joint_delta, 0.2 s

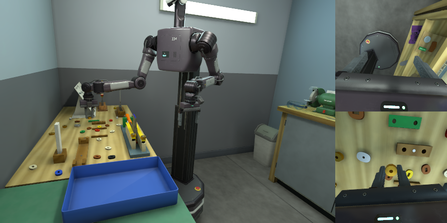R joints 17 5 18 71 34 -88 57, 493 -409 851, 1 -1 -100, -94 35 -1, 27. L joints -47 -3 2 136 7 -88 59, 222 240 911, 0 0 -100, 93 -36 0, 110. Torso joints 870. Base. Camera 1120 819 1252, -74 -62 -26, -65 76 5

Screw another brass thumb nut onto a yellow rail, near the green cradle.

R442488426588521461497473 B500500500
